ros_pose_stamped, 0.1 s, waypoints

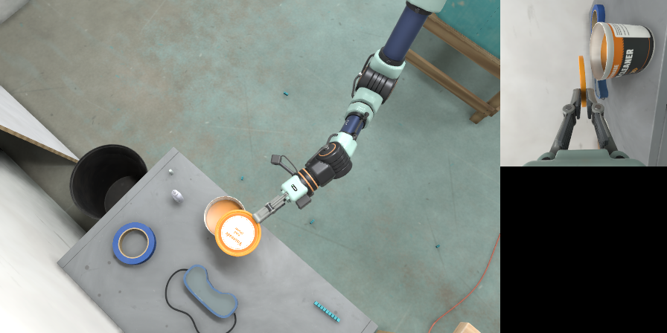R 660 38 130, 96 -21 -18, -17 3 -98, 8. Base. Camera 840 165 1230, -23 -20 -95, -66 75 0
pose: {position: {x: 0.6599, y: 0.0381, z: 0.1295}, orientation: {x: -0.481, y: 0.597, z: -0.502, w: 0.401}}
gripper: {position: 0.0085}
base: {forward: 0.0000, left: 0.0000, turn_left: 0.000}

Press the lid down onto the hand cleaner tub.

pose: {position: {x: 0.6626, y: 0.0485, z: 0.1316}, orientation: {x: -0.505, y: 0.603, z: -0.476, w: 0.394}}
gripper: {position: 0.0000}
base: {forward: -0.0002, left: -0.0002, turn_left: 0.000}
